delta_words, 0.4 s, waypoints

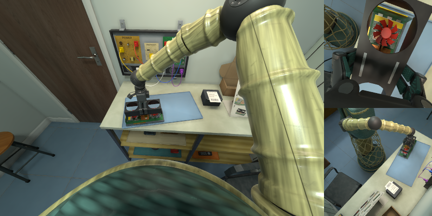R -130 559 520, 0 100 -1, -14 1 99, 96. Camera 680, 0 74 67, 100 0 0

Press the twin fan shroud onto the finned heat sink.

R down 3 close 6
